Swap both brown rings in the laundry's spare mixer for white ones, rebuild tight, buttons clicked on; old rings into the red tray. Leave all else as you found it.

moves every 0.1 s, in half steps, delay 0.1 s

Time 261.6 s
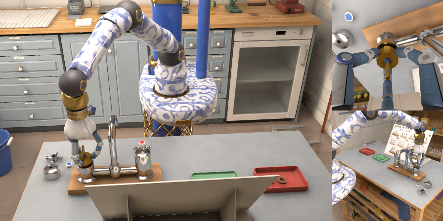C530 R433668466500600500566500425034t500475645i522512645m478513646e465577536

R500498500500512500500t500499500i500501500m499500500
R498498501500456500500t500499500i501501500m499501500
R498500501501412502500t500498500i501501500m499501500
R500500500501394502500
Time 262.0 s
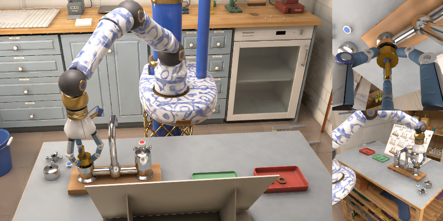C530 R433668466500600500557500418038t500473646i523514645m476513646e466577536

R500500500500390500500
R500500500500390500500
R498500501500392500500t500501500
R500500500500392500500
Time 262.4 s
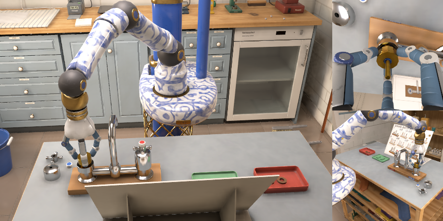C530 R433668466500600500599500486040t500472646i524514645m475514646e461578538

R500500500499392503500
R498498501499392503500
R500498500500398500500t500501501i500500501m501499500
R500500500500432500500t500504499i494497499m507496498
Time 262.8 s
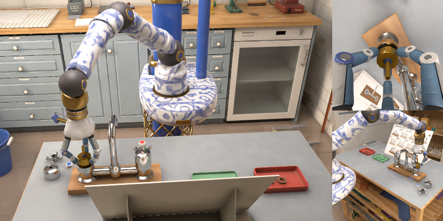C530 R433668466500600500577500564040t500472646i524514645m475514646e457579540

R501500502500470500500t500516494i480488491m522488490
Rt500526486i468482479m533481479
Rt500523488i472484482m529484482
Rt500519491i477487486m525487486
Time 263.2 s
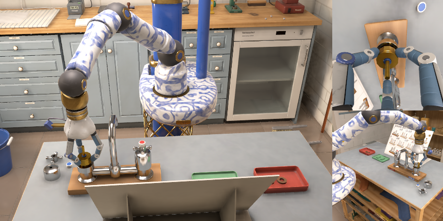C530 R433668466500600500553500585034t500475645i521512645m477512645e455580541

Rt500516493i480488489m523489488
Rt500515494i481489490m521489489
Ri482489490m520490490
R498498501500520500500t500514494i483490491
R500498500500558500500m519491491
R500498500500586500500m518490491
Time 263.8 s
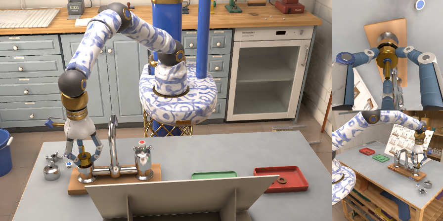C530 R433668466500600500558500582034t500474645i521512645m478512645e455580541

R500498500500594500500t500513495i483491492
R500498500500594500500
R500498500500592500500
R500498500499592498500
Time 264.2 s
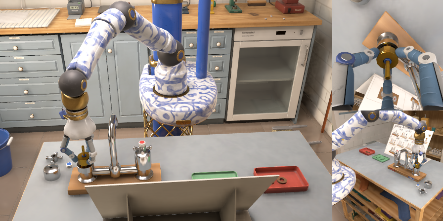C530 R433668466500600500598500518035t500474645i522512645m478513645e459578539

R500500500499594498500
R500500500500592500500i484491492m516490492
R500498500500592500500
R500498500499592498500t500512495
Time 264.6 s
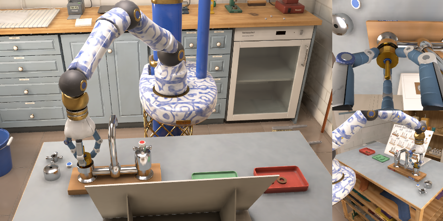C530 R433668466500600500586500450035t500475645i522512645m478513645e463577537

R500500500499592498500
R500500500502572499500t500506498i491496497m508495497
Rt500500501i499500500m500499500
R500498500500484500500t500499500i501500500m499500500
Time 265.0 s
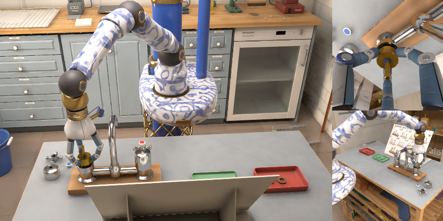C530 R433668466500600500546500411035t500474645i522512645m478513646e467577535

R500500500498440501500t500499500i501501500m499501500
R498500501500416500500t500499499i501500499m499501499
R498500501500408500500m500501500
R498500501500408500500
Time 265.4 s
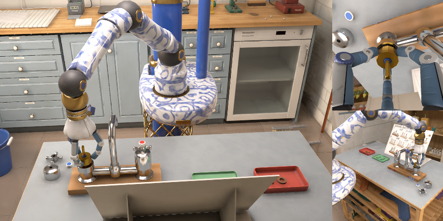C530 R433668466500600500580500440040t500472646i524514646m475514646e465577536

R500498500501408502500
R500498500499408503500i500499500
R500500500500408500500
R498500501500408500500
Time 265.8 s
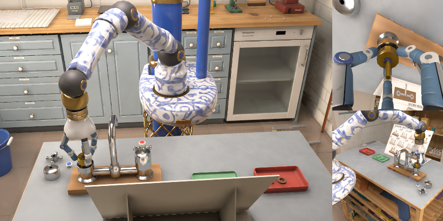C530 R433668466500600500600500507040t500472645i525513645m475514646e461578538

R498500501500408500500
R501500502500408500500
R500500500498408501500
R500500500499426503500t500502501i498500501m500501500
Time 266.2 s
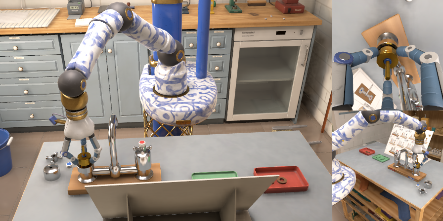C530 R433668466500600500571500570040t500472645i525513645m475514646e457579540

R498500501501460502500t500509497i487494495m514492494
R500500500500490500500t500521491i473486485m529484484
R500500500500510500500t500528485i466481476m536479475
R500498500500536500500t500524488i470483480m532481479
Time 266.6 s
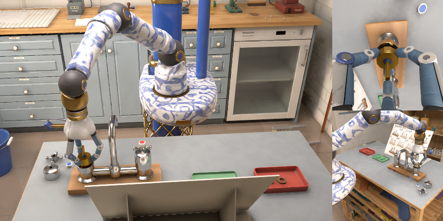C530 R433668466500600500551500586035t500475645i522512645m477513645e455580541

R500498500499566498500t500522489i472485483m529482482
R500498500499586498500t500520491i474486485m527483484
R500498500500592500500t500519491i475487486m526484485
R500498500500592500500t500518492i476487487m525485486
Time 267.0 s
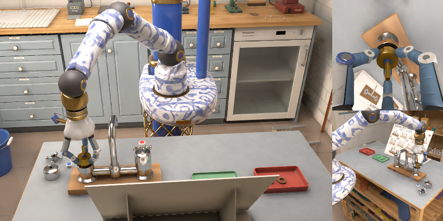C530 R433668466500600500588500548034t500475645i522511645m478513645e458579540

R500498500499590498500i477488488m524485487
R500498500499590498500t500517493m523485487
R500498500500590500500t500516493
R500498500502592499500i478489488
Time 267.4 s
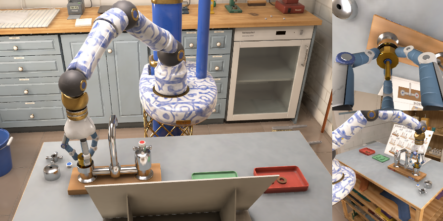C530 R433668466500600500598500481034t500475645i522511645m478513645e462577538

R500498500499590498500i478489489m522485488
R500498500499590498500m522486488
R500498500500592500500t500516493
R499498498500570500500t500508497i489494495m511492495
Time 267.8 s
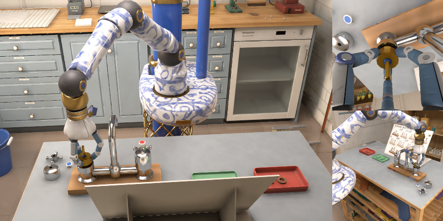C530 R433668467500600500569500428034t500475645i522511645m478513646e466577536

R500498500500530500500t500499500i499500500m500499500
R500498500500480500500i500501500m499500500
R500500500500430500500t500499500i501501500m499501500
R498500501500400500500
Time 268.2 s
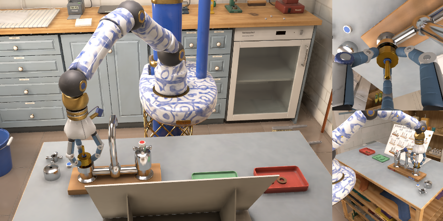C530 R433668466500600500557500418038t500473645i523513646m476513646e467577535

R498500501501392502500
R500500500501392502500
R500500500500392500500
R498500501500392500500i499499499
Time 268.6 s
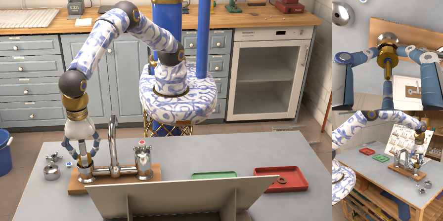C530 R433668466500600500597500476040t500473645i525513646m476515646e463578537

R500500500500392500500i499499499
R500500500498392501500
R498498501498392501500
R499498503501414502500t500498501i501502501m499499500
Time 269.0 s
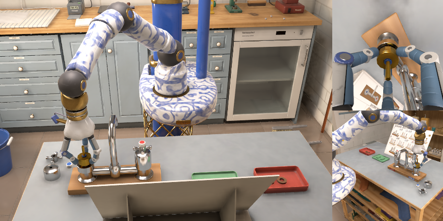C530 R433668466500600500577500563039t500473645i524513645m476515646e458579540

R500500500501452502500t500510497i487494496m515491494
R500500500500484500500t500522490i473486485m529483483
Rt500530484i465480475m537479473
R500498500500500500500t500526486i469482479m534481477
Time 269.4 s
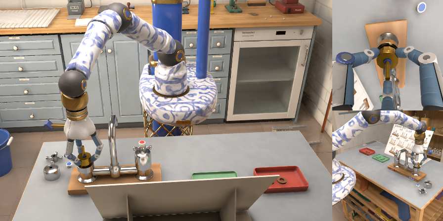C530 R433668466500600500553500585034t500475645i521512644m477513645e456580541

Rt500523489i472484483m531482481
Rt500521490i474485484m529483482
Rt500520491i475486486m527484484
Rt500519491i476487486
Rt500518492i477487487m526485485
hold
Rm525485486
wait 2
R501496502499540498500t500517492i478488488m525486486
R501496502499578498500
R500498500500590500500
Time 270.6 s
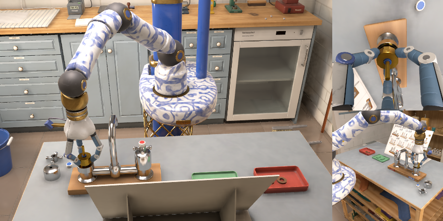C530 R433668466500600500563500577034t500475645i521511644m478513645e456579540

R500498500500594500500
R500496500500594500500
R500496500500592500500
R500498500499592498500
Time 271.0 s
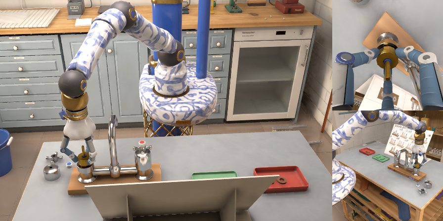C530 R433668466500600500598500518034t500475645i522511645m478513645e460578538

R500498500499592498500
R500498500500594500500m524485486
R500498500500594500500
R500498500499594498500
